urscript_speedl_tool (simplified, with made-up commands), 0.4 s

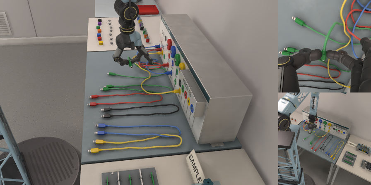R -26 613 1015, 6 99 13, 94 -10 33, 9, tips 0 -18 157, 30 95 176, 0 14 160, -30 100 175. Camera 1566, 2 62 79, 100 -3 0

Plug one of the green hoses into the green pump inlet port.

speedl(in_tool([-0.092, 0.066, -0.011, -0.35, -0.18, -1.65]), a=5)
rq_move(255)
set_thumb([0.000, 0.000, 0.000])
set_index([0.000, 0.000, 0.000])
set_middle([0.000, 0.000, 0.000])
set_ring([0.000, 0.000, 0.000])
